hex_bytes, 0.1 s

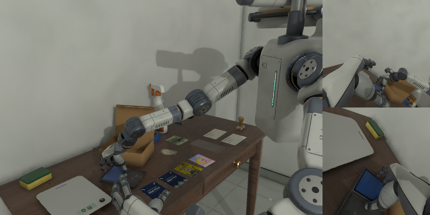R -195 505 826, 4 99 9, -95 1 32, 50, tips 15 2 125, 15 90 125, 7 45 63, -10 43 56, -22 42 51. L -55 366 524, 1 5 100, 94 34 -3, 96, tips 15 12 123, 21 -106 124, 4 -106 125, -13 -107 122, -28 -104 102. Camera 524, -1 29 96, 100 3 0

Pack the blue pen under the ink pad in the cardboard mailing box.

8008008008008008005EE7FE7DD7FE8008208028007F98278017F881A8047ED821800800800800800800000800800800800800800800800800800800800800800800
